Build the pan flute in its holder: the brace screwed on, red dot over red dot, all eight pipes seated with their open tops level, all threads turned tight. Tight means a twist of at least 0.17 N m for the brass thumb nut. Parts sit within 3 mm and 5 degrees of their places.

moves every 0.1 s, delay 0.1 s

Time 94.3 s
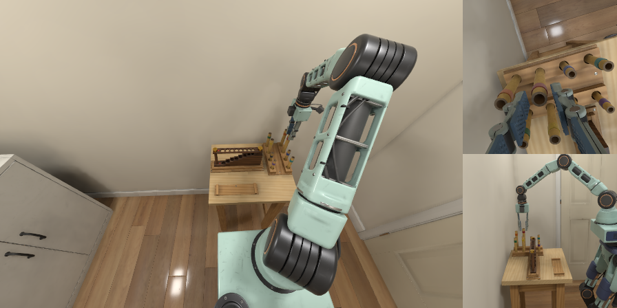C551 R576645398500600500502500400033e560532324

hold
hold
hold
hold
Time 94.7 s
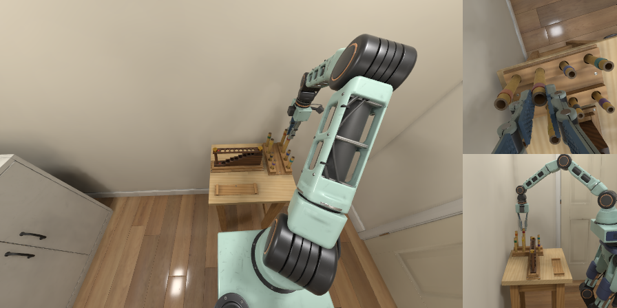C551 R576645398500600500502500400018e560532324

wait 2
R500488500
R500475500
R499462499
R496454499
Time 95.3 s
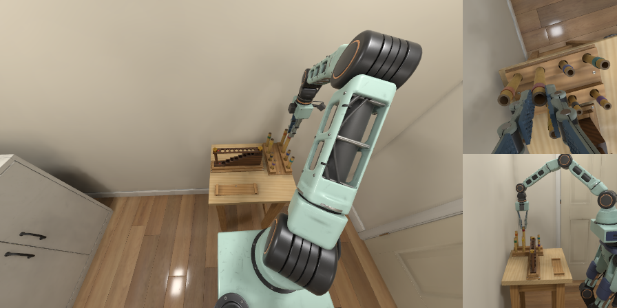C551 R576638398500600500502500400018e559528320

R491449498
R485451496
R477454495
R470460492
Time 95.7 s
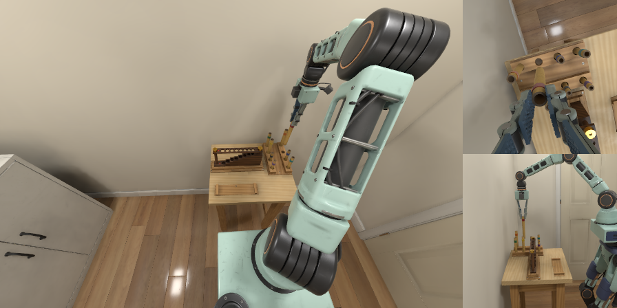C551 R571616397500600500503500400018e554520313

R463466491
R457471490
R454479489
R452485488
